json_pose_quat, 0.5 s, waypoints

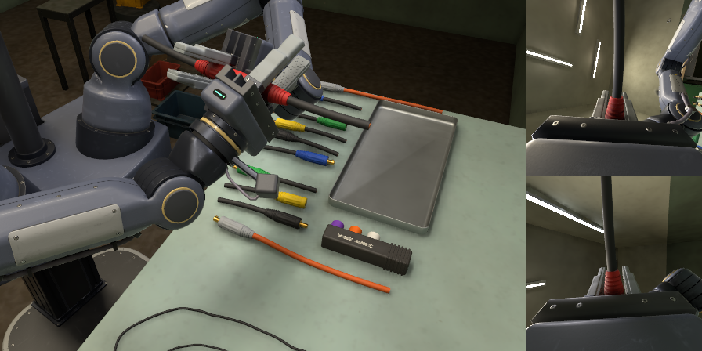R 517 106 376, 21 86 47, 0 48 -88, 30. L 421 11 379, -19 -83 52, -1 -53 -85, 21. Camera 776 -342 640, -42 62 -66, 82 57 1
{"right": {"position": [0.517, 0.106, 0.376], "rotation": [0.856, -0.506, 0.094, -0.053], "gripper": 0.030}, "left": {"position": [0.421, 0.011, 0.379], "rotation": [0.052, -0.082, -0.484, 0.870], "gripper": 0.021}}

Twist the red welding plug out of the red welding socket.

{"right": {"position": [0.517, 0.108, 0.377], "rotation": [0.855, -0.508, 0.093, -0.053], "gripper": 0.000}, "left": {"rotation": [0.051, -0.083, -0.485, 0.869], "gripper": 0.000}}
